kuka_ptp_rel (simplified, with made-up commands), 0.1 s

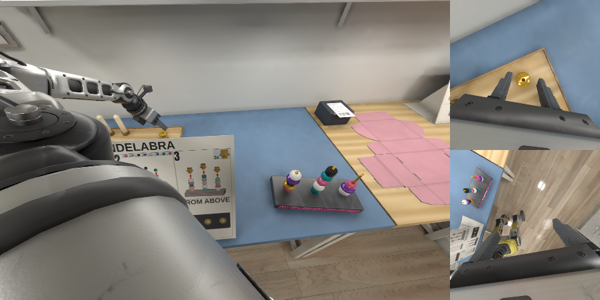R joints -9 137 38 86 -42 110 -154, 346 -313 523, 0 0 -100, 0 -100 0, 110. L joints 72 104 -107 83 -69 33 -23, 299 650 65, 42 7 -91, 17 -99 0, 52. Torso joints 464. Base. Head 44 48. Camera 97 55 516, 48 47 -74, 70 -72 0

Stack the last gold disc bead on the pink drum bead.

R: PTP_REL {A1 -0.07, A2 0.08, A3 0.02, A4 -0.06, A5 0.03, A6 -0.02, A7 0.00}
L: PTP_REL {A1 -0.13, A2 -1.20, A3 -1.91, A4 -1.16, A5 1.86, A6 -1.79, A7 -1.41}
